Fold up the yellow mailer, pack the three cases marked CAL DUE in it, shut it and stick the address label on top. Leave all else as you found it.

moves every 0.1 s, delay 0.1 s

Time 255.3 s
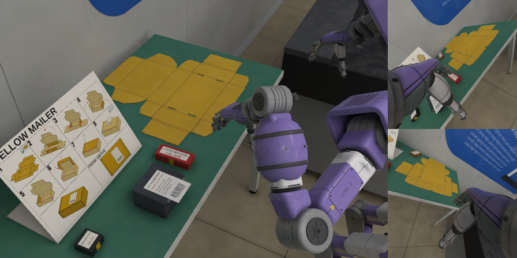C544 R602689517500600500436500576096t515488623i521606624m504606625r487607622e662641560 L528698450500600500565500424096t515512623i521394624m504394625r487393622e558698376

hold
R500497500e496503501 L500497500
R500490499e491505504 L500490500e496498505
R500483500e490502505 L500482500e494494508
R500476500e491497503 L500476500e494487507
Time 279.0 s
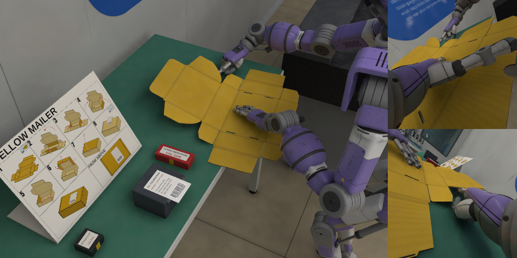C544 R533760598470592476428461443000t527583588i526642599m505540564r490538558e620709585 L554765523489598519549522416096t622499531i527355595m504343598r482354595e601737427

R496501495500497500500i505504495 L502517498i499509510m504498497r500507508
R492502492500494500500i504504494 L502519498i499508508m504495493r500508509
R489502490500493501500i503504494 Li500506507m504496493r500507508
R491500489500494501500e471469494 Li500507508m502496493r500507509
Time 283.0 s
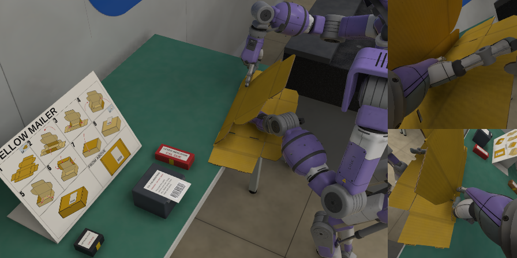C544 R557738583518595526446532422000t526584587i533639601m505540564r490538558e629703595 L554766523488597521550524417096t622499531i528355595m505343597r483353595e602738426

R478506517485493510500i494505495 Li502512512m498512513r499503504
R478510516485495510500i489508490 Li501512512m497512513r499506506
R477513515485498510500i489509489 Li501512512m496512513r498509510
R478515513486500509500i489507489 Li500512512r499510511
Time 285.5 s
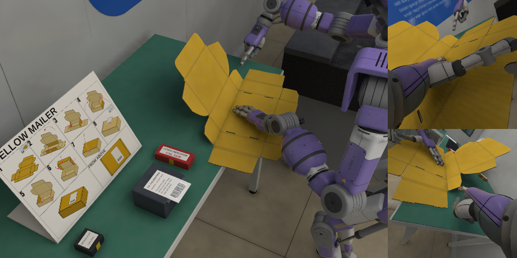C544 R562748614500600500428500430000t526584587i527643597m505540564r490538558e641705599 L553766524488597521550524417096t622499531i528356596m506344599r484354596e602738426

R522502460506505493500 Li500511511m498512513r499500500
R515505456505504493500 Li499511511m496512513r497497495
R511506458504503493500 Li498511511m495512513r496496494
R508507466503502494500 L503515497i498511512r496496494
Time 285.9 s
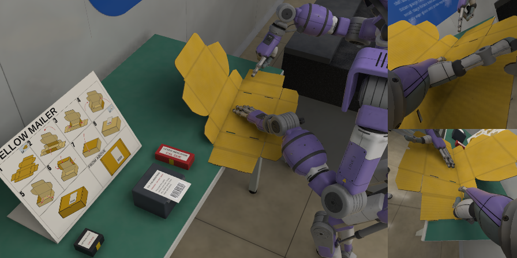C544 R574749598511599510424515437000t526584587i527643597m505540564r490538558e656709600 L554766524488597521550524417096t622499531i527355595m505343598r483352594e602738426

R505511478502501497500 L505509496492498495500i499511512m497512513r497496494
R502515487 L507502495491495495500i501511512m499512513r501501501
R501515493 L509495494492493495500i503509510m500512513r503504505
R500512496 L509491493493492496500i504507507m502512513
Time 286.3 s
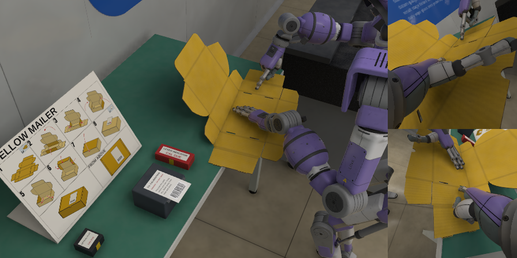C544 R577753587516598514423521440000t526584587i527643597m505540564r490538558e658711598 L555765523489598518553521418096t622499531i525356597m502344599r479349589e603738428

R501507499500500499500 L503492494494495496500i504502502m504512512r501499499
R501505500i499497503 L495495494495498496500i503496494m504508508
Ri500495505 L485499492495500497500i499494493m503503502r500498497
Ri500494507 L480501491495502497500i497496495m499497496r500501500
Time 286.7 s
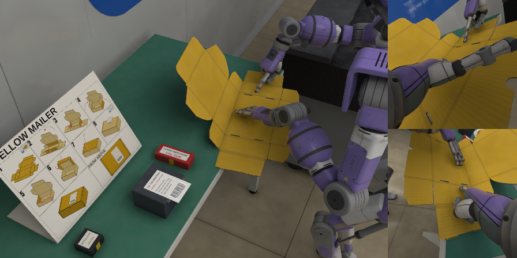C544 R577756586515598512423520439000t526584587i527646594m505540564r490538558e659712597 L557760520492599512559514421096t622499531i530360601m508352608r482353595e604739430

Ri500491509 L480503493497505497500i497499499m492495493r500502502
Ri501491509 L483503497498508498500m488492490r500502503
Ri501492509 L484501499499509499500m487492489r500502503
Ri502495506 L485501500500509499500m495497496r499504505
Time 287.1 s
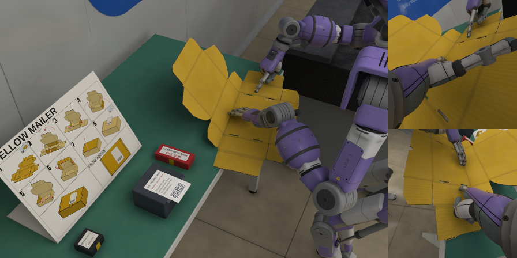C544 R577755586515598512423519439000t526584587i526644596m505540564r490538558e659712597 L550761517495600508553509416096t622499531i527357596m502346600r483353595e595737428

L485501500500509499500m504503504r498504504
Ri501496506 L485502500500509498500m508505507r497503503
L486502500500509498500m506503505r496502501
Ri499494507 L489502500500507499500m503502503r496502501
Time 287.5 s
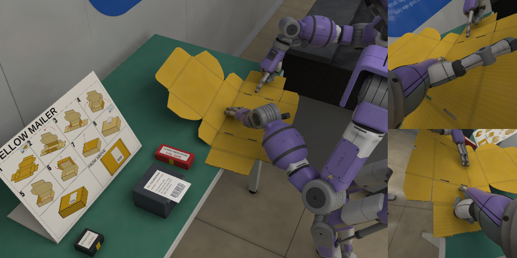C544 R577755586515598512423519439000t526584587i528645595m505540564r490538558e659712597 L543760517497600509540510409096t622499531i527357597m501345599r483355598e586733426

Ri498492509 L493502500r496502501
Ri497494507 L498501500498501499500r497501501
Ri497495505 L502499499496502498500
Ri497496504 L504495498494504497500r498503505
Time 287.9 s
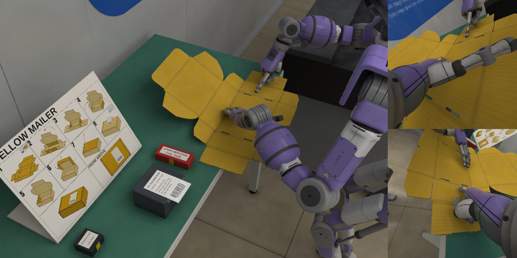C544 R577756585515598512423519439000t526584587i527645595m505540564r490538558e659713597 L540760517498600509533509406096t622499531i527357597m504346602r482356597e582731426

Ri497497503 L506492497491507496500m501501501r500504506
Ri497494507 L507492497489508496500m501501502r503503504
Ri498491509 L503497499488509496500r503499499
Ri499489512 L498503501488510497500m501502503r504495494
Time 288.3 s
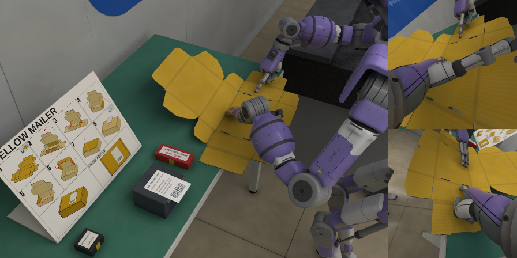C544 R577756585515598512423519439000t526584587i526646594m505540564r490538558e659713597 L543757515502600497524497403096t622499531i527357597m504346601r480358601e576729428

Ri500489511 L498507502490509497500m502504504r506495494
R501503502502502498500i501491510 L498509502491508497500m503502502r506495494
R505498501502505498500i502491509 L496508501491510497500m506502502r504495494
R509493499501508498500i502493508 L493506500489513498500m507507509r501496494
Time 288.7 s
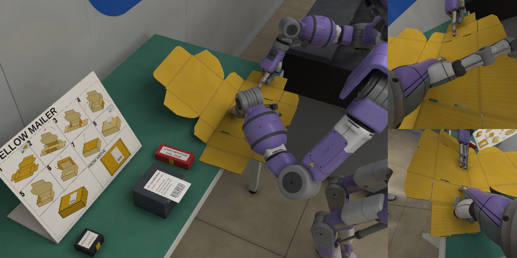C544 R577755585515598512422519440000t526584587i526642598m505540564r490538558e659712597 L541756515503599487513487402096t622499531i527356596m503342596r485353596e570726433

R514490499500509499500i502496504 L489504500488515499500i499502504m508512514r496496494
R520490501499508501500i501503497 L487503500488517499500i498504506m509512514r495501501
R529498507497504505500i500506493 L488504501487519499500i497505507m508512514r497505506
R537506512495501508500i499506494 L488505501486519499500i497507508m508512514r499506507
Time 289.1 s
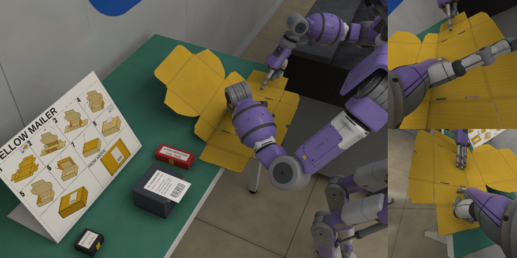C544 R583751585516598509415518450000t526584587i528637603m505540564r490538558e667710598 L536755515499598480493480402096t622499531i527355596m504341594r483349589e563722438

R540508513494500509500 L490506502486517500500i498502502r500504505
R539508513494500509500e549457505 L491507502486516500500i499497496
R536508512495500509500i499500499 L493508501486515500500i500496494m508512513r500501502
R532508511495500508500i500501498e534469496 L495509502487513501500i501496494r499502503
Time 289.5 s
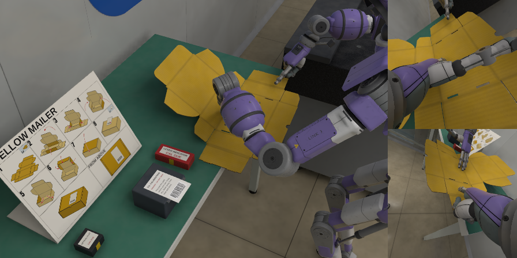C544 R600754589502600501414503450000t526584587i527644597m505540564r490538558e690697600 L530752516492596473471472408096t622499531i525357597m504342595r483355597e556716445

R529508510495500507500i500500499e530496484 L497509502488511501500i501501500r498502503
R526507509496500505500e527514476 L499510500488508501500i501502503m509512513r496502502
R521505507497500504500e521516477 Li501503504r495501501
R512503504 Lm510512513r494497495
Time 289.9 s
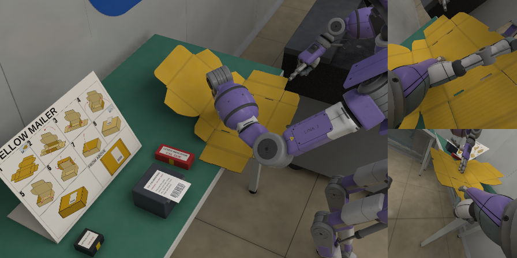C544 R612756593490599494414489450000t526584587i527643596m505540564r490538558e704692594 L526751517488595470460468414096t622499531i526355594m504342596r484356599e553713450

R503502502500500500500 Li500501501r493497494
Lm511512513r492497494
R499501500 Lm511512513
Lm511512513r497501501
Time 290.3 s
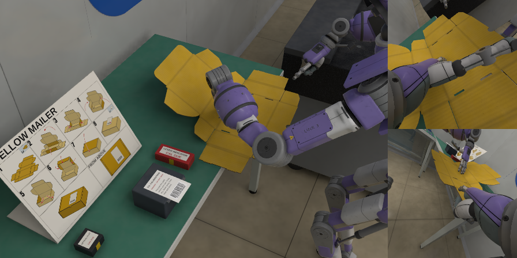C544 R615757594488599493414486450000t526584587i527643597m505540564r490538558e707694591 L526751517488595470459468415096t622499531i527357597m504342595r480353594e553713450

Lr501504506
R497500502 L503509498m512512513r505504506
R491498506500499500500 L503502498r507504506
R481496510499498500500 L503495498m511512513r508504506
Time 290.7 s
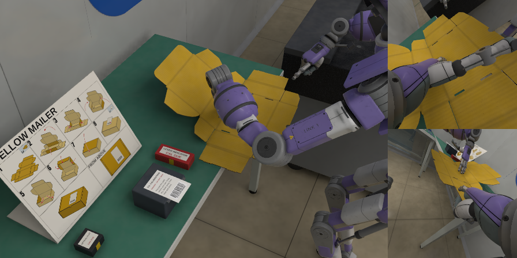C544 R614757595488599493415487450000t526584587i527643597m505540564r490538558e707694591 L526750517488594469459467415096t622499531i527357597m506343596r482354596e553713451

R470493515499497501500 L503492498494501502500m505512513r505504505
R462491521499496501500 L505493496497497502500m495512512r500501502
R460491522499495501500 L510500494502490501500m488507507r496499498
R457490522500495502500 L514505492506486501500m488499499r495497496
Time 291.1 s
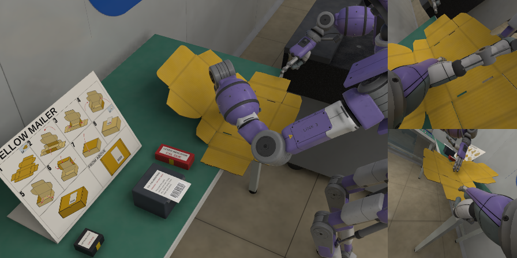C544 R600754602488599491417485446000t526584587i527643597m505540564r490538558e695696598 L528747516488593466463464414096t622499531i527357597m511355610r487357601e553712451

R454493521499496503500 L516507491507485501500m487490489r496496494
R453497519499498503500 L517508492507484501500m488489486r498495494
R453502517498499504500 L517508494508484501500m498490488
R453506515498499504500 L517508495509484501500m506498498r499496494
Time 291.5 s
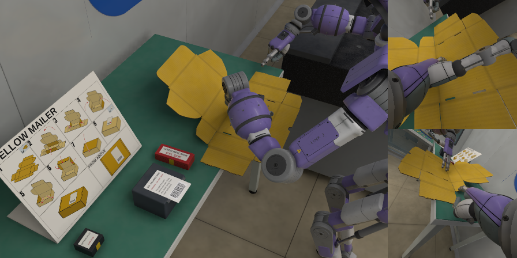C544 R580752611485598488421481442000t526584587i527643597m505540564r490538558e672706600 L536750513494596474485474405096t622499531i527357597m495346599r483356599e559718440

R453509514498500504500 L518508496509484501500m509502503r500498497
R453510513498501505500 L518508497509484501500m506503505r500498497e527516481
R456510512498501504500 L517508498508484501500m503502503r500497496
R461508511499501504500 L518508499508484501500
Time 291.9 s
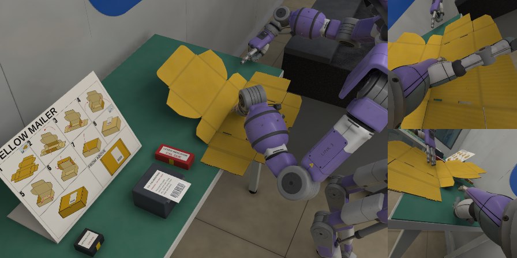C544 R560756616479596483423473442000t526584587i527643597m505540564r490538558e647709598 L544753512497599487510487401096t622499531i527357597m504346601r483355598e569725430

R472506508 L517508500509485501500
R483504505500500502500 L517508502509485501500r500498498
R493502503 L516507503508484501500
L516508504509484501500r500500499
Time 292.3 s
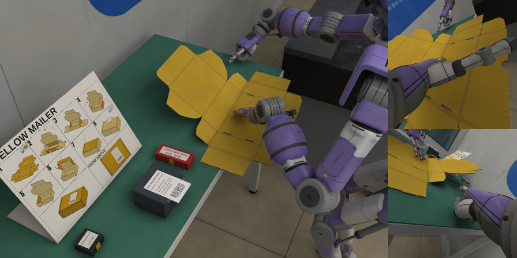C544 R549758619476595481424469442000t526584587i527643597m505540564r490538558e626702595 L551757513497600499533500406096t622499531i527357597m504347602r482353595e582730424

L515510505508486501500r500502502
L512513505507488502500r500502503
L506518504505493502500
L501520504503497502500
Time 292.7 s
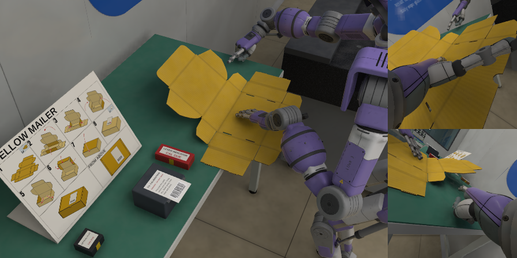C544 R549758619476595481424469442000t526584587i527643597m505540564r490538558e625701595 L557762515494599510552512415096t622499531i527357597m504346601r482354596e598735423

L498517506m500503503r500500499
L497515508498499499500i500502502m500507509r499497495
L496513510i500504505r499496494
L496513508i500505507m500508510r499496494
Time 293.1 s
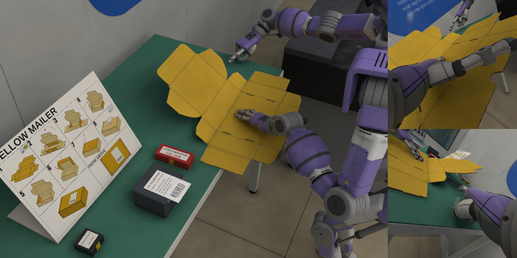C544 R549758619475595482424469442000t526584587i527643597m505540564r490538558e625701595 L555765518490598516554519418096t622499531i527354593m504342596r482352593e603737423

Li500505507m501512514r499496494
L500510500i500508510m501512514
Lr500502502
Li501506507r501504506
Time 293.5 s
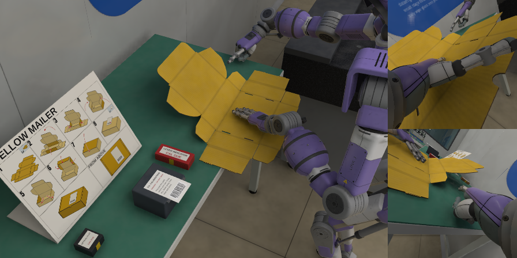C544 R549758619475595482424469443000t526584587i527643597m505540564r490538558e625701595 L554765520489598517553521418096t622499531i527354594m504342596r481348588e602737425

R498501498 Li502502503m501512514r501506508
R494501491499499500500 Li502500500r501504506
R489502482499498501500 Li502500500r501505506
R484503473498497503500 Li501499498r501505506
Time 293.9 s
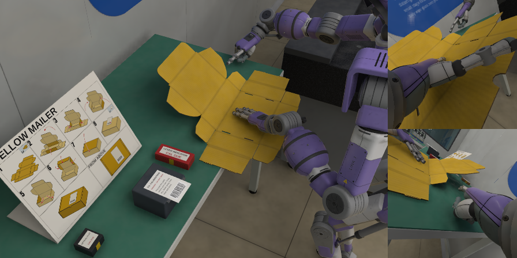C544 R547758616475595481425469442000t526584587i527643597m505540564r490538558e626702594 L554765520489598517553521418096t622499531i528353593m505342596r482352594e602737425

R481504465497497504500 Li500498496m501511513r500504504
R479502462497496504500 Li499496494r500505506
R480500463497496504500 Li499496494m500511513r500507508
R483498465496496503500 Li499497494r501511511
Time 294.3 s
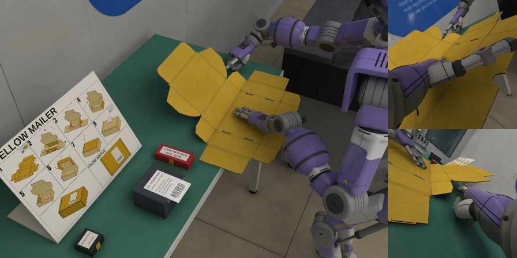C544 R539759601472593476430463439000t526584587i527643597m505540564r490538558e625708590 L554765520488598517553520418096t622499531i528351590m505342596r482352594e603737425

R490494471497494503500 Li499502503r501512512
R501487481498490502500 Li500506508r501512512
R510482490501488499500i500500501e503493508 Li500506509m500510512r501509510
R515479494506488495500i499499502 Lm500509511r501508509
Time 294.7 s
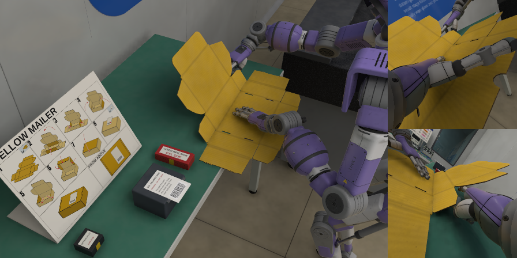C544 R537755590472591470439459433000t526584587i527643597m505540564r490538558e624711586 L554765520488598517553521418096t622499531i527354593m504343598r482354595e602737425

R518480495510490492500 Li500504505m500507509r501507508
R517483495512492490500 Li500503504m500504505r501507509
R515485495513495489500i500501499 Li501502502m501502502r502507509
R514485494514496490500i501502497 Li501502502m501500500r502509510
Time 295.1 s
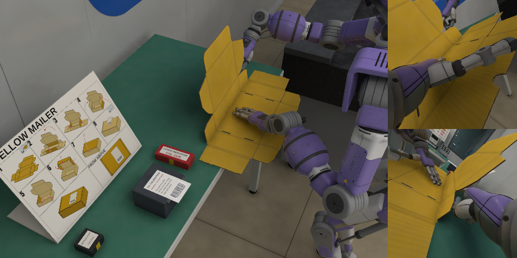C544 R545747588488598482445478420000t526584587i526642599m505540564r490538558e629708592 L554765520488598517553521418096t622499531i527354594m504343597r482353595e603737425

R514487493515498490500i502503495 Li502498496m501497496r502504505
R515489492514500489500i503504494 Li501496494m501496493r501501501
R515490490514502489500i504503495 Li501496494m500496493r501499498
R515491489514504490500i504501498 Li501496494r500499498
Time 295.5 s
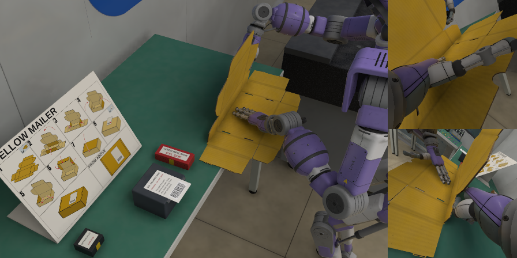C544 R553741585504600505444506417000t526584587i527646593m505540564r490538558e632704596 L554766520489598516554520418096t622499531i528352591m505340593r483350592e603737425

R515493487514505490500i503498503 Li501496494m499498497r499503503
R515496486513506489500i502496506 Li500498497m499500500r499509511
R514499485512506489500i501496506 Li499502503m499504506r499511513
R513502484512507490500i500496506 Li499505507m499509513
